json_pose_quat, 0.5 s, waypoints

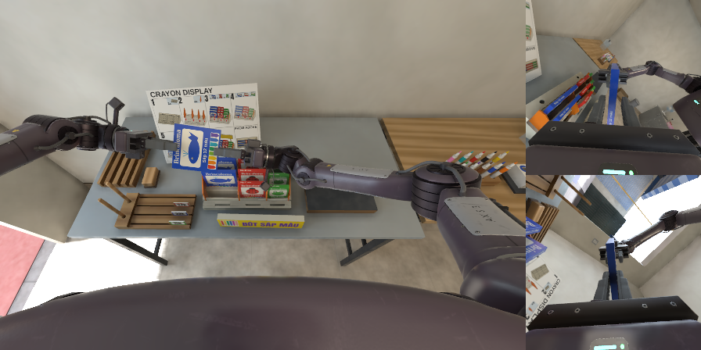R 502 125 306, -1 98 20, -71 -14 69, 12. L 500 239 331, 0 -98 -20, -72 -14 68, 28. Base. Head 0 57. Camera 127 2 773, 54 0 -84, 0 -100 0
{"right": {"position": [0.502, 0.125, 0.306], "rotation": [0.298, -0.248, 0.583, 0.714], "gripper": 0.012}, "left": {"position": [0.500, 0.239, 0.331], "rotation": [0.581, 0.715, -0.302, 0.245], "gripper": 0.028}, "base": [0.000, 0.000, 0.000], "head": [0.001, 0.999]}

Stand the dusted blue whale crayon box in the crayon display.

{"right": {"position": [0.502, 0.126, 0.306], "gripper": 0.000}, "left": {"position": [0.500, 0.230, 0.329], "gripper": 0.000}}
